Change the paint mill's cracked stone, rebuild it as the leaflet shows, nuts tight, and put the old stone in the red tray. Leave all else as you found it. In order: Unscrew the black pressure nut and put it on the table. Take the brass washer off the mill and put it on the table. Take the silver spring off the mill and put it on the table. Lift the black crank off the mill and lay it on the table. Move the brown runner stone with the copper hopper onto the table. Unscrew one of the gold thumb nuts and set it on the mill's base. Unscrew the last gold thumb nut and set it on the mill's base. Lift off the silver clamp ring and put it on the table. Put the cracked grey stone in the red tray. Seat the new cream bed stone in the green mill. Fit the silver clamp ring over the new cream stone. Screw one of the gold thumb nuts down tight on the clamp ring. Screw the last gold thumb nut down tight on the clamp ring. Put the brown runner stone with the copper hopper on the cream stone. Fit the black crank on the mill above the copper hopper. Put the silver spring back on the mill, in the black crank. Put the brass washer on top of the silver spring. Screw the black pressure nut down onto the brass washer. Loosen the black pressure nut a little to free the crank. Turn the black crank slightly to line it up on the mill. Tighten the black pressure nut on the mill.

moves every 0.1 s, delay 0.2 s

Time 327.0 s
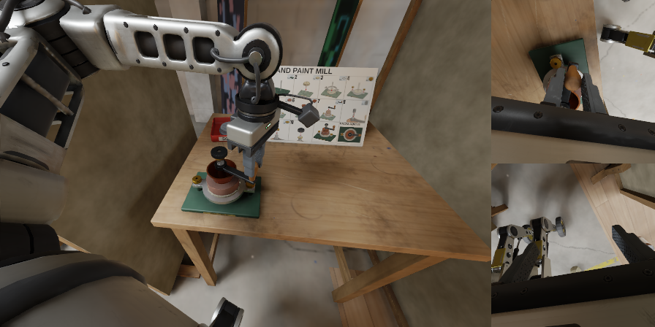C542 R610570243500600500591500458110e600488177 L504566317500600500447500415025e433509325 E525542

L503500506500492500500
L504500508501492500500
L501500501500501500500
hold
hold
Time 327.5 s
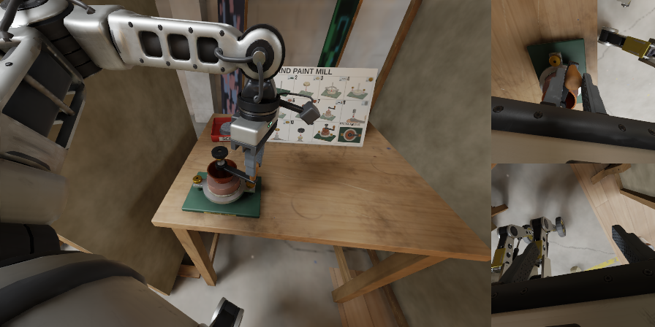C542 R610570243500600500591500458110e600488177 L504567318499600499453498412025e433509325 E525542

hold
hold
hold
L500500500501500499521
L501499501502500499500
L500495501
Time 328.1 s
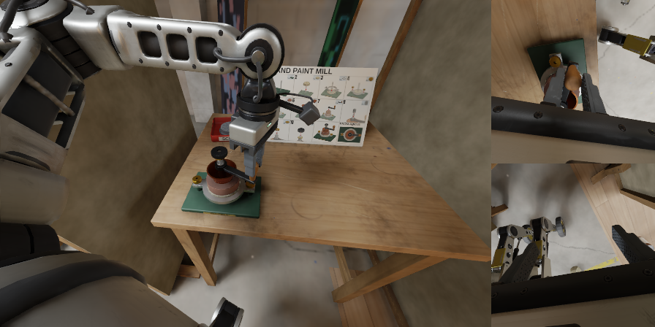C542 R610570243500600500591500458110e600488177 L504567318499600499452499412037e433509325 E525542

L500489500
L498482500500501500500
L495478503500503500508
L484480510500510499500
L472487517500517500500
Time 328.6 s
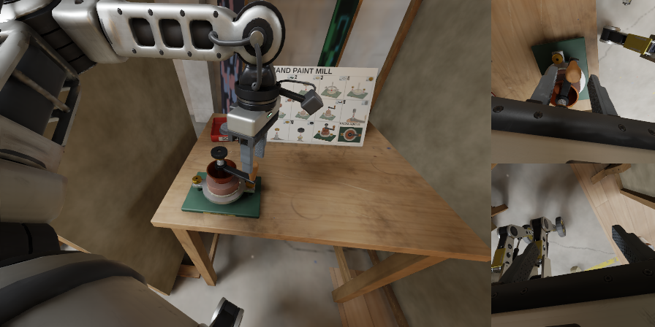C542 R610570243500600500591500458110e600488177 L503559319500600500450500413054e432507324 E525542

L463496522500522500500
L461505524500524500500e465514489
L469514519500519500500e473514491
L481519511500513501500
L492519505
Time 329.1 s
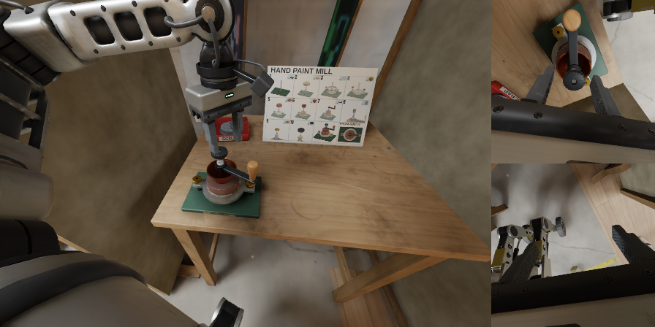C542 R610570243500600500591500458110e600488177 L486559329501600500422501437054e415513319 E525542

L498516502500502500500
L500512501
L500507500
L500503500
hold
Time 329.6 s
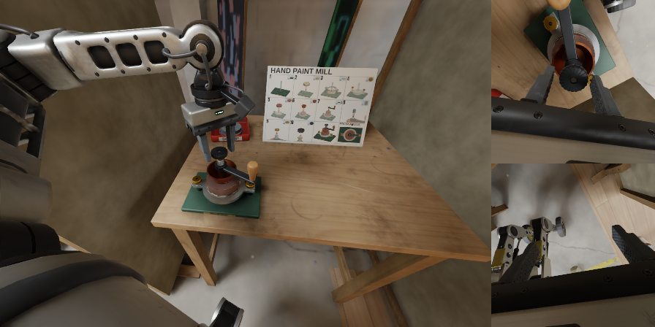C542 R610570243500600500591500458110e600488177 L484567331501600500419500442054e413517319 E525542

L500500500
hold
hold
hold
L499499500500499501470
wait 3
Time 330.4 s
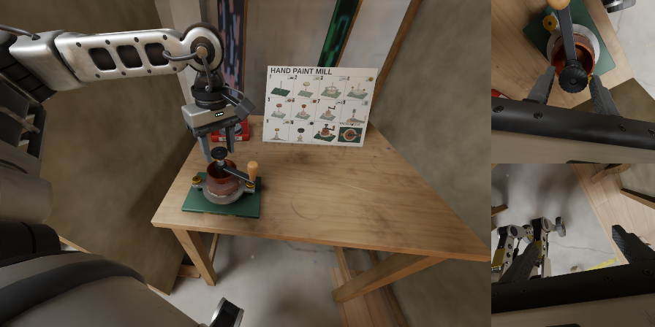C542 R610570243500600500591500458110e600488177 L484567331500600500419500441037e413517319 E525542

L500500500500497500500
L500500500500480500500
L500500500500460500500
L500500500500451500500e500495498
L500500500500451500500
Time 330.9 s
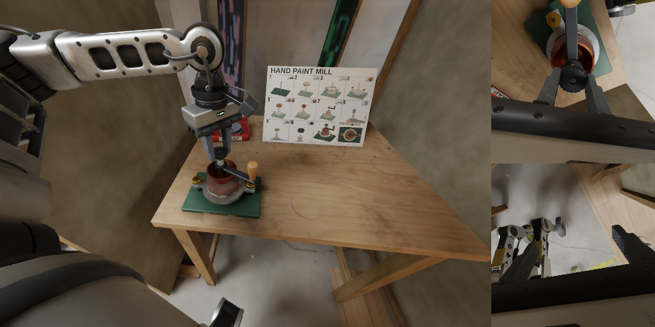C542 R610570243500600500591500458110e600488177 L484567331500600500439500420036e413517319 E525542

L500500500500451500500
L500500500500451500500
L500500500500451500500e501495499
L500500500500454500500
L500500500500466500500
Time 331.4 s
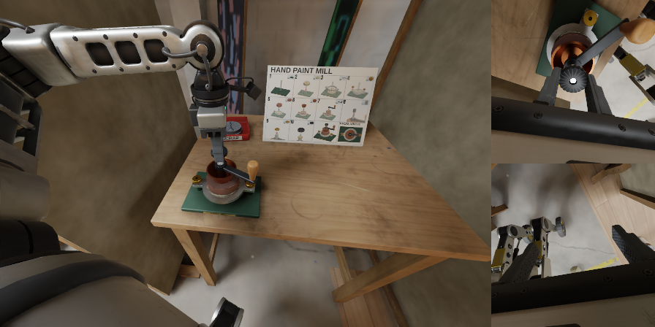C542 R610570243500600500591500458110e600488177 L484566331500600500527500404036e413515318 E525542

L500500500500480500500
L500500500500491500500
L500500500500497500500
hold
hold
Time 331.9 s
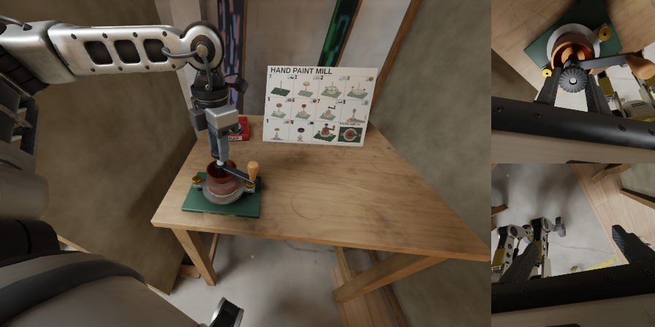C542 R610570243500600500591500458110e600488177 L484566331500600500559500419036e413514318 E525542

L500500500500500500514
hold
hold
hold
L500496500
L500491500
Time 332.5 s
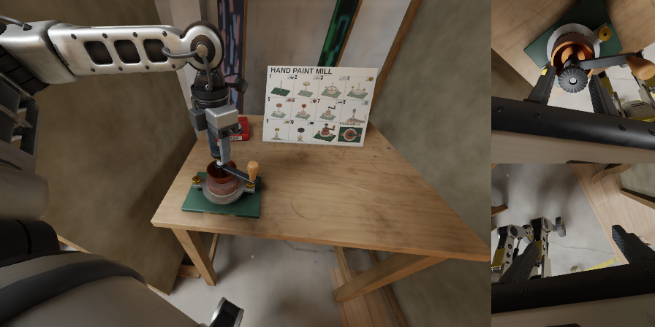C542 R610570243500600500591500458110e600488177 L484566331500600500559500419050e413514318 E525542

L502484499500504500500
L505479496500510500500
L513479491500522500496e512487502
L522484485500537501500e520486506
L529491482500548500500e526491510
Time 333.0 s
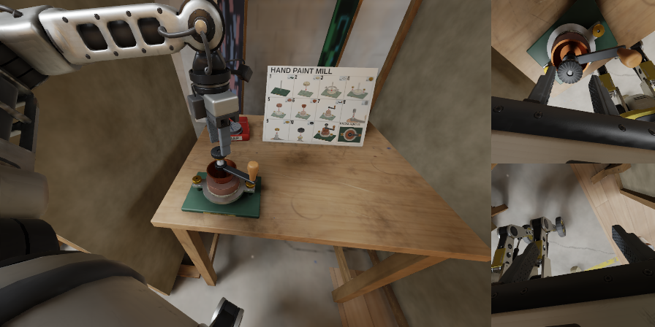C542 R610570243500600500591500458110e600488177 L487558329500600500544500410046e415510318 E525542

L530498481500552500500e528496511
L528505481500549500500e528498510
L526511483500544500500
L518517488499532500500
L508522494499515500500
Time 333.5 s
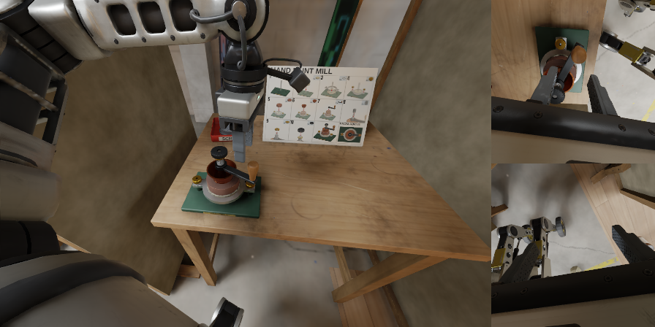C542 R610570243500600500591500458110e600488177 L502558319499600501457500410046e430508324 E525542

L502521498500504499500
L500514500
L500507500500500500477
hold
hold
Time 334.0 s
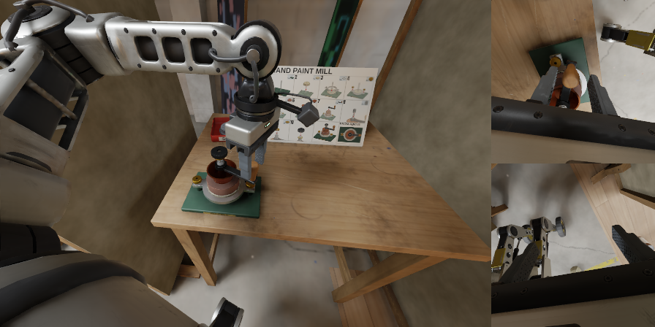C542 R610570243500600500591500458110e600488177 L504566317500600500445500416029e432512326 E525542

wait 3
L501500502500498500500
L502500504500495500500
L503501505500493500500
L502501505500493500500
L502500505500493500500
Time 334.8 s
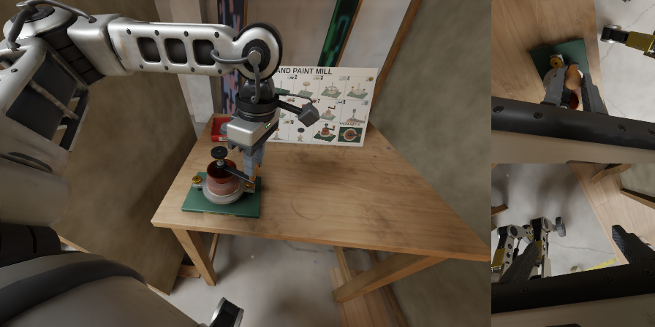C542 R610570243500600500591500458110e600488177 L505566318500600500449500414025e433512326 E525542

L502500505500493500500
L502501505500493500500
L502501506500493500500
L502500506500493500500
L502500506500493500500
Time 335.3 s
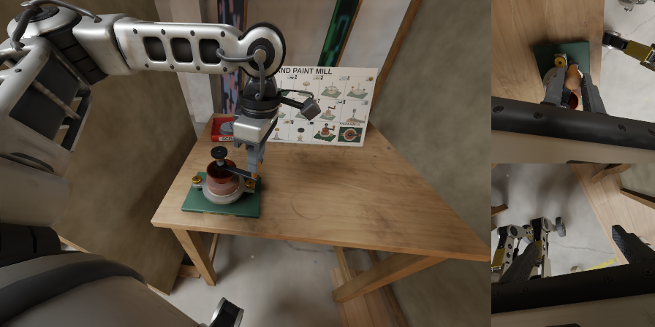C542 R610570243500600500591500458110e600488177 L506566321500600500461500408025e434512326 E525542

L502501506500494500500
L502501506501494500500
L501500506501493500500
L501500506500493500500
L501500506500493500500
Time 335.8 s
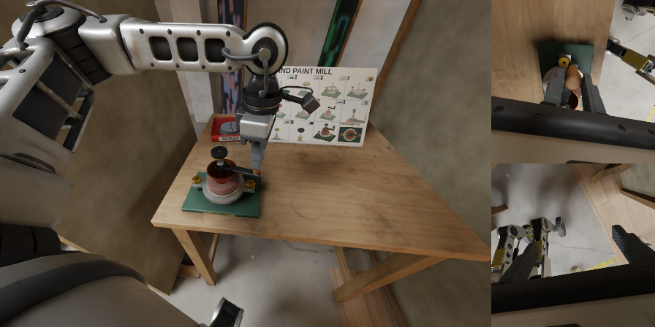C542 R610570243500600500591500458110e600488177 L507566324500600500473500404025e435512327 E525542

L501501506500494500500
L501501506500494500500
L500500506500493500500
L500500506501493500500
L500501504e501496499
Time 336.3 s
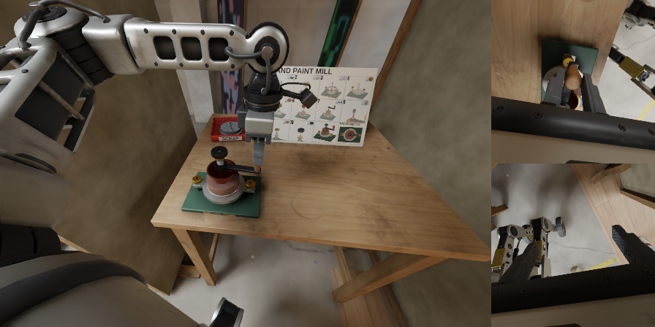C542 R610570243500600500591500458110e600488177 L508566327500600500486500401025e435512327 E525542

L500501502500499500500
hold
hold
hold
L500500500500500500521
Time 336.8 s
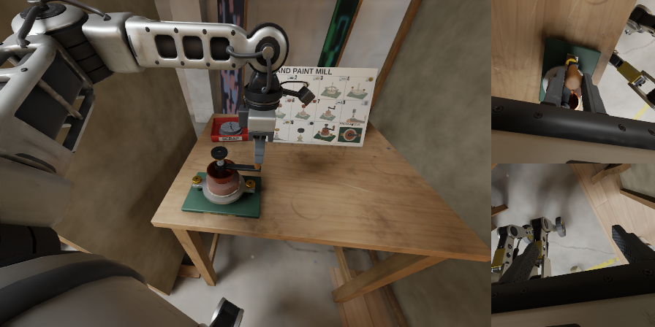C542 R610570243500600500591500458110e600488177 L508567328500600500491500400025e436511326 E525542

hold
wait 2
L500499500
L500494500
L499488500
L498481500500498500500
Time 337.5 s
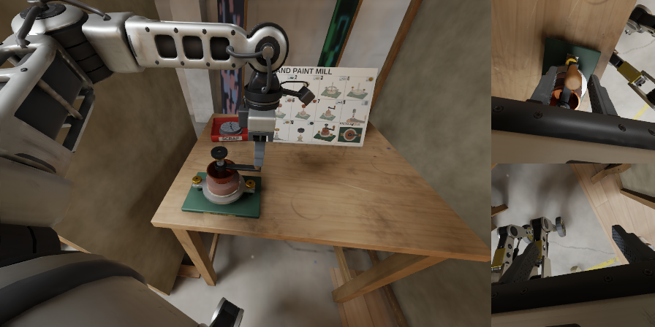C542 R610570243500600500591500458110e600488177 L508566328500600500491500400046e436511326 E525542

L493477501500494500508
L480481502500483500500
L467488503500472501500
L458497503500464501500
L456506504500462500500
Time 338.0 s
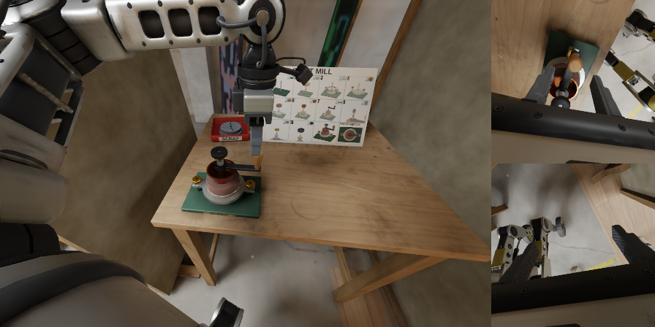C542 R610570243500600500591500458110e600488177 L501557329500600500510500400054e428508323 E525542

L465514503500470500500e467509487
L478519502500481500500e480508491
L491519501500491501500
L497516500
L500511500500500500500
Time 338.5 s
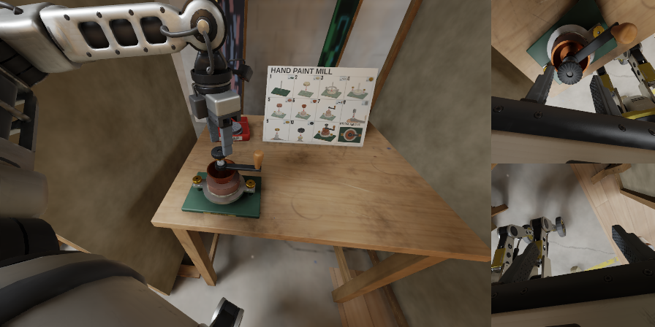C542 R610570243500600500591500458110e600488177 L484562331500600500558500419054e413512318 E525542

L500506500
L500503500
hold
hold
hold
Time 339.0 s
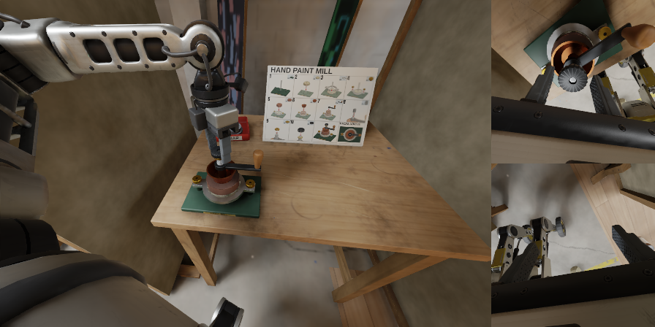C542 R610570243500600500591500458110e600488177 L484566330500600500559500419054e413513318 E525542

hold
L500500500500501500470
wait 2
L500500500
L500500500500501500500
L500500500500508500500
L500500500500515500500
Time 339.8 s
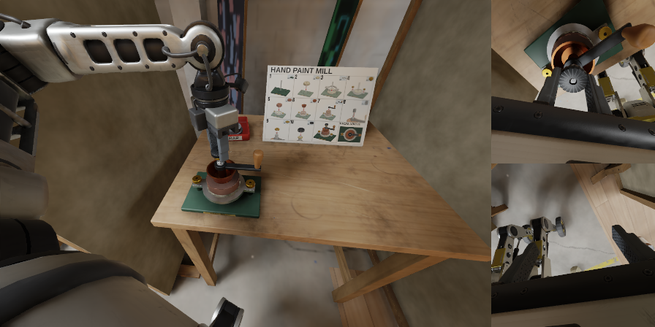C542 R610570243500600500591500458110e600488177 L484566331500600500558500419036e413513318 E525542

L500500500500518500500
L500500500500518500500
L500500500500518500500
L500500500500518500500
L500500500500518500500
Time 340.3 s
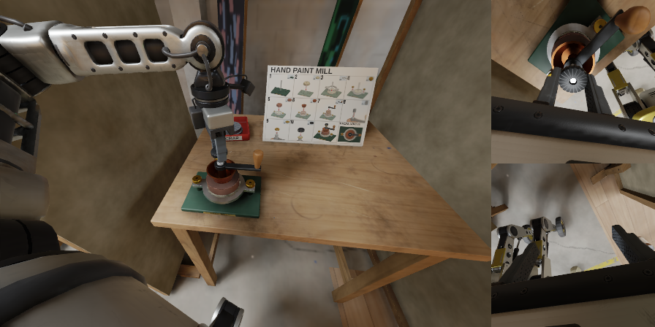C542 R610570243500600500591500458110e600488177 L484566331500600500533500406036e413515318 E525542

L500500500500518500500e500499500
L500500500500519500500
L500500500500519500500
L500500500500518500500
L500500500500518500500
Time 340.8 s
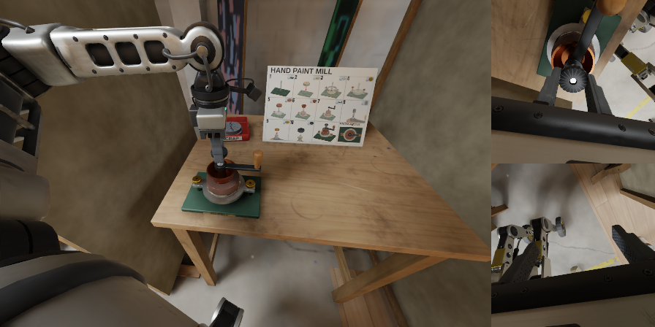C542 R610570243500600500591500458110e600488177 L484567331500600500499500400036e413515319 E525542

L500500500500518500500
L500500500500518500500
L500500500500518500500
L500500500500518500500
L500500500500519500500e500497499
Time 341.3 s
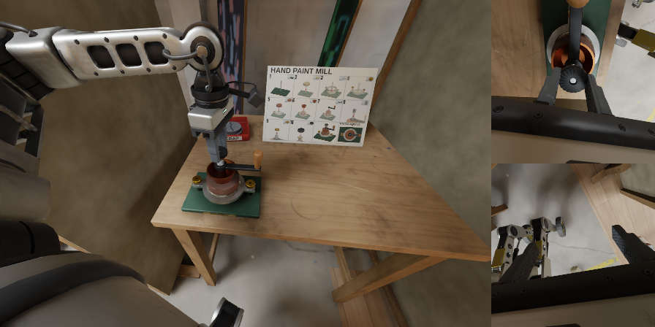C542 R610570243500600500591500458110e600488177 L484567331500600500465500406036e413517319 E525542

L500500500500519500500
L500500500500519500500
L500500500500518500500
L500500500500514500500
L500500500500509500500
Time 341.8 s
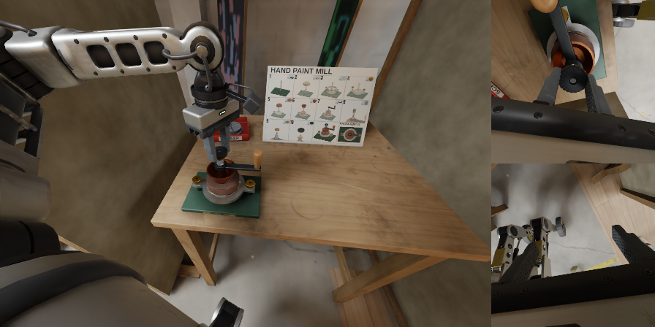C542 R610570243500600500591500458110e600488177 L484567331500600500436500423036e413516319 E525542

L500500500500507500500
L500500500500507500500
L500500500500499500500
hold
hold
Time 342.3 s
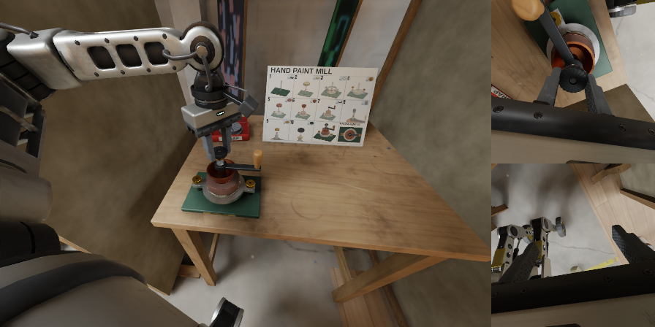C542 R610570243500600500591500458110e600488177 L484567331500600500426500433036e413517319 E525542

hold
hold
L500500500500499500518
L500499500
L500494500
L500488499
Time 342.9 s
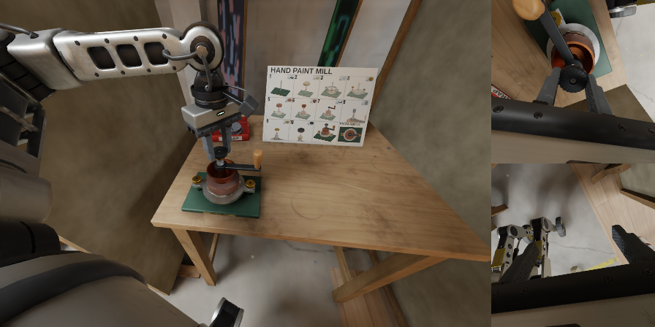C542 R610570243500600500591500458110e600488177 L484567331500600500428500431054e413517319 E525542

L498479495
L495472490
L490468478
L485468466
L483473463e486490486
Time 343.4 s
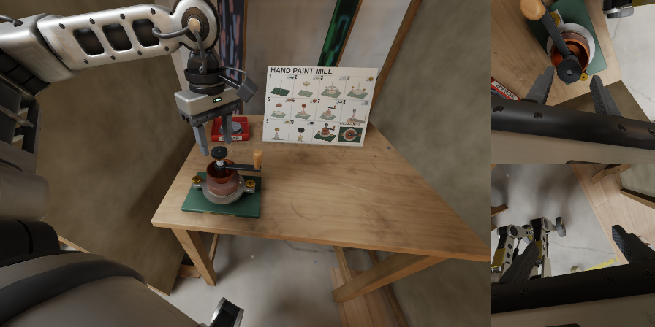C542 R610570243500600500591500458110e600488177 L482556327500600500428500431054e411513317 E525542

L485480467
L489487477
L493493486
L497497493
hold
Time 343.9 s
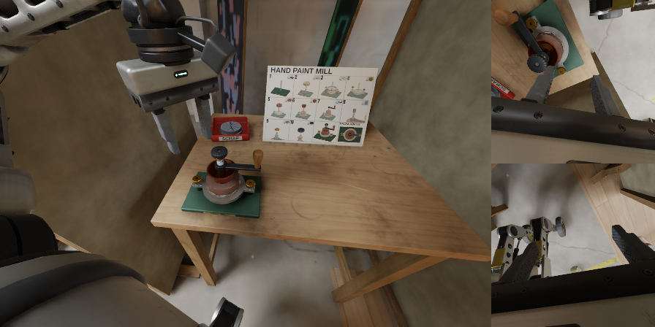C542 R610570243500600500591500458110e600488177 L475544311500600501428501431054e405510312 E525542

hold
hold
hold
hold
hold
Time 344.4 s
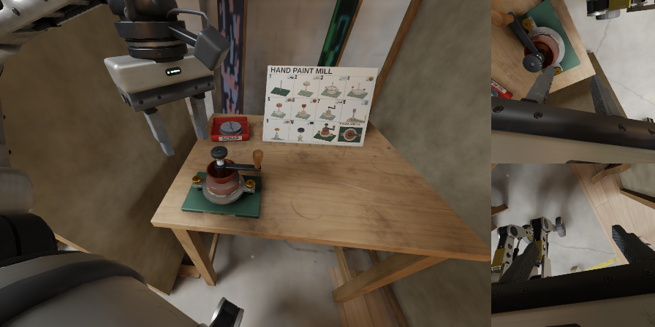C542 R610570243500600500591500458110e600488177 L474544310500600500428500431054e405510311 E525542

hold
hold
hold
hold
hold
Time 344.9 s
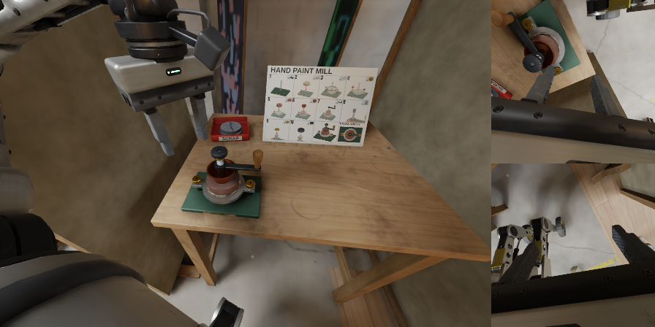C542 R610570243500600500591500458110e600488177 L475544310500600500428500431054e405510311 E525542

done
